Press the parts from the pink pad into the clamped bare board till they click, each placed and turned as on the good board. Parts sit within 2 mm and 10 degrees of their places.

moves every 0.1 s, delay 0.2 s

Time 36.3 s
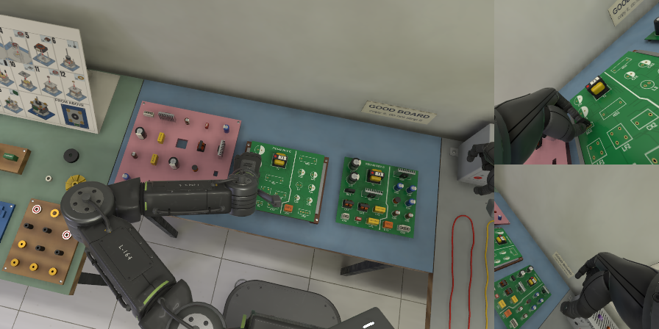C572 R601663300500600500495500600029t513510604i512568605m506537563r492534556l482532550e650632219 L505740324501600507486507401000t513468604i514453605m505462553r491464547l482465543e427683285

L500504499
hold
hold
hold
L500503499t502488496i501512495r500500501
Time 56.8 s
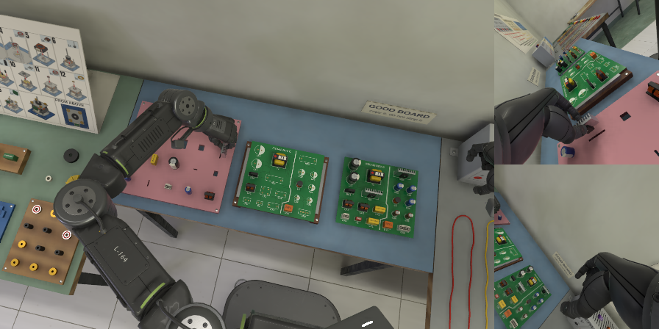C572 R600663300500600500495500600029t513510604i512568605m506537563r492534556l482532550e650632219 L488734341499600500400499506000t513470604i513452605m505463559r492466552l483467547e426677285

L563478492501452499500t502485495i503515494r500499498
L566486491501450499500t502484494i502516493m500499498l500500499
L567492491501450498500t502483493i501517492l500500499
L568497491502449498500t503482492i498518491r500500499l500500499
L567501492502449498500t506481492i499519490m500500499
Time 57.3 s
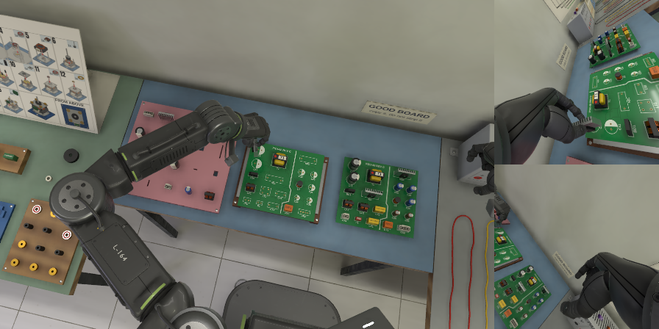C572 R601663300500600500495500600029t513510604i512568605m506537563r492534556l482532550e650632219 L508727339497600499411497454000t512469604i520454605m505463556r492465550l482466546e427672287

L566508493503450498500t507479491r500500499l500500499e563506540
L562513494503452498500t508478491i502521490m500500499
L553519494503459499500t508477490m500500499r499499499l500499499e568510531
L540521495503468499500t507475489i504522489m500500499e561505523
L525521496502480500500t506475488i505523487m500500499r500499499e542502514
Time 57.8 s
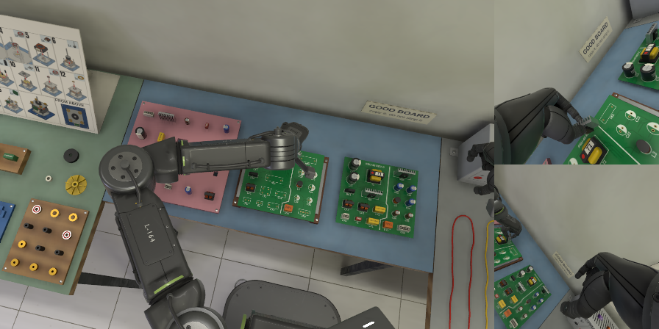C572 R601663300500600500495500600029t513510604i512568605m506537563r492534556l482532550e650632219 L535730336500600498462498408000t513470604i514453605m505463554r492465549l482466544e451673303

L513516498502489500500e527498508
L505510499
hold
L500502499t502476488i505523488m500500499r500500499l500500499
hold
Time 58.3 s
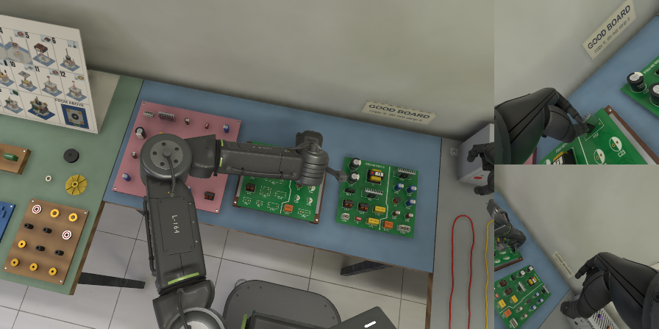C572 R601663300500600500495500600029t513510604i512568605m506537563r492534556l482532550e650632219 L541736336500600500479500402000t516469604i514453605m505463554r492464548l482465544e462673306

hold
hold
L499500500496510502500
L499500501493518503500t500476489i505524488
L499500502493518503500
L499500501495513502500
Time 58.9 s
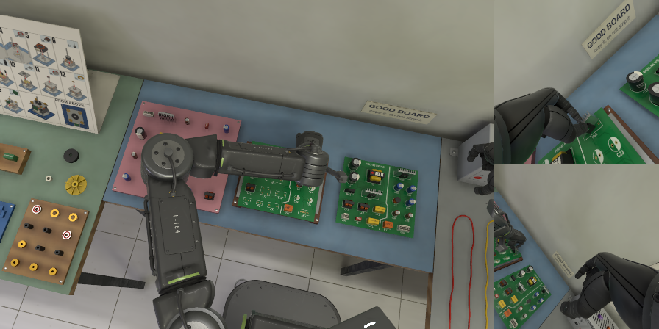C572 R601663300500600500495500600029t513510604i512568605m506537563r492534556l482532550e650632219 L541736336499600500478499403000t516469604i514453605m505462553r492464547l482465543e462673306

L499501500
L499502499
L500503499
L500503499
L500503499
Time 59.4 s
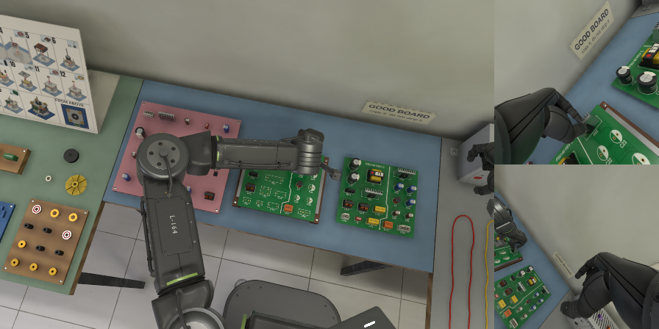C572 R601663300500600500495500600029t513510604i512568605m506537563r492534556l482532550e650632219 L541737336496600494462492408000t514469604i513453605m505463553r492464547l482465543e461672306

hold
hold
L500501499
L500499499
L500497499
L500496499
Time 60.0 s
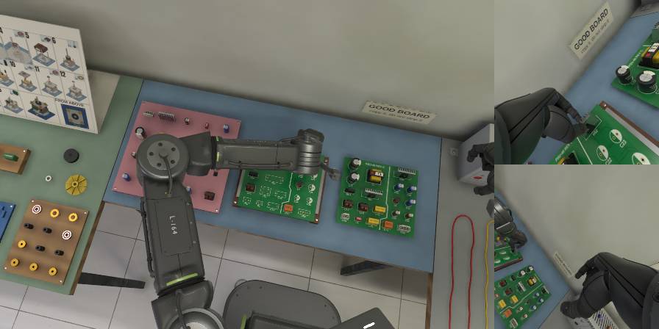C572 R601663300500600500495500600029t513510604i512568605m506537563r492534556l482532550e650632219 L541737336496600493462492408000t514469604i513453605m505463553r492464547l482465543e461672306

hold
hold
L499498499
hold
hold
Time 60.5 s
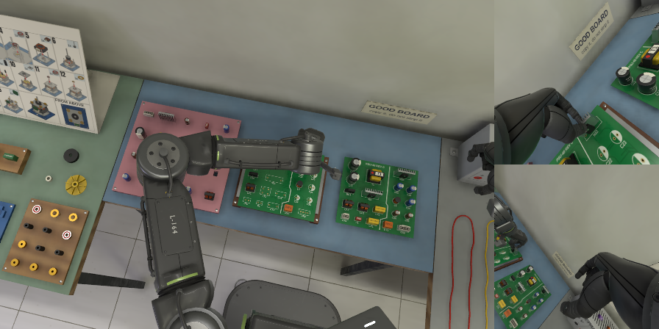C572 R601663300500600500495500600029t513510604i512568605m506537563r492534556l482532550e650632219 L541736336496600493462492408000t514469604i513453605m505463553r492464547l482465543e461672306

hold
hold
L498499499t500477489i505525486
hold
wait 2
Lt505476489
